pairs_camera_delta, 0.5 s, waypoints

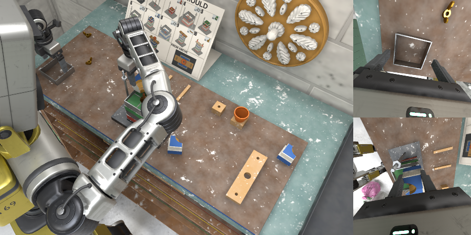R -129 -135 1076, -1 54 84, 58 -68 44, 44. L -487 -221 1287, -1 54 84, 80 51 -33, 110. Base. Camera 1893, 0 -54 -84

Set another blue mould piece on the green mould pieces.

R: position x=+1 y=+10 z=+10 rotation rx=-0.5 ry=+0.3 rz=+0.4 grip=-12 | L: position x=+0 y=+0 z=+0 | base forward=+0 left=+0 turn_left=+0.0
